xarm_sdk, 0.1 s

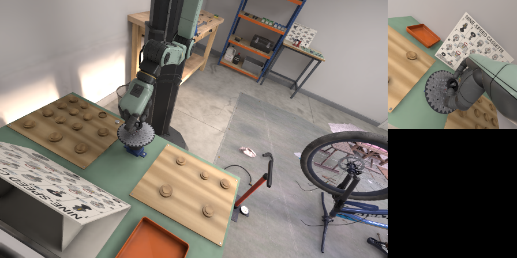R 441 -312 145, 0 1 -100, 68 -73 -1, 20, tips 22 30 129, 23 83 131, 8 54 76, -13 51 67. Base. Camera 900 -448 637, -56 48 -68, 43 87 26
arm.set_servo_cartesian([440.7, -312.1, 144.8, -179.6, -0.1, 42.7])
arm.set_gripper_position(145)
arm.move_thumb(22.0, 29.6, 128.9)
arm.move_index(22.7, 82.5, 130.5)
arm.move_middle(8.3, 54.2, 75.9)
arm.move_ring(-13.4, 50.9, 67.2)
base.move(0.0, 0.0, 0.0)

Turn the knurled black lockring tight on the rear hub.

arm.set_servo_cartesian([439.7, -312.2, 144.8, -180.0, 0.3, 29.5])
arm.set_gripper_position(30)
arm.move_thumb(22.7, 35.6, 126.8)
arm.move_index(23.9, 74.4, 127.4)
arm.move_middle(8.3, 54.1, 75.9)
arm.move_ring(-13.3, 50.5, 67.5)
base.move(0.0, 0.1, 0.0)
